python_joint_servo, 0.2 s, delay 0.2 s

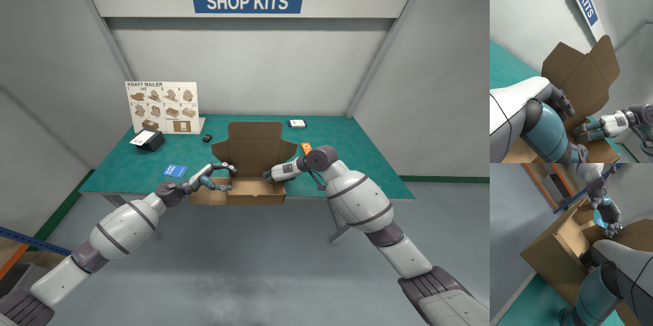R joints 40 36 -24 110 62 -73 -66, 646 -158 828, 39 -2 -92, -2 100 -3, 54, tips 22 21 153, 29 95 154, 6 95 154. L joints 34 43 -36 101 138 -31 -21, 602 62 890, -18 -97 -15, -96 21 -18, 59, tips 26 -20 153, 30 -99 154, 7 -100 154. Torso joints 489. Base. Head 0 48. Camera 187 0 1453, 67 0 -74, 0 -100 0
right.servo_j([0.695, 0.623, -0.420, 1.922, 1.084, -1.268, -1.159])
right.gripper.move(0.054)
right.move_thumb(0.022, 0.021, 0.153)
right.move_index(0.029, 0.095, 0.154)
right.move_middle(0.006, 0.095, 0.154)
left.servo_j([0.587, 0.758, -0.625, 1.766, 2.411, -0.544, -0.373])
left.gripper.move(0.059)
left.move_thumb(0.026, -0.020, 0.153)
left.move_index(0.030, -0.099, 0.154)
left.move_middle(0.007, -0.100, 0.154)
torso.move(0.489)
base.move(0.000, 0.000, 0.000)
head.move(0.000, 0.836)

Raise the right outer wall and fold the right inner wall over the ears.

right.servo_j([0.699, 0.621, -0.425, 1.922, 1.079, -1.271, -1.156])
right.gripper.move(0.055)
right.move_thumb(0.022, 0.020, 0.153)
right.move_index(0.030, 0.097, 0.155)
left.servo_j([0.586, 0.754, -0.624, 1.762, 2.412, -0.547, -0.374])
left.gripper.move(0.061)
left.move_thumb(0.021, -0.017, 0.153)
left.move_index(0.030, -0.098, 0.154)
left.move_middle(0.006, -0.099, 0.154)
head.move(0.000, 0.834)
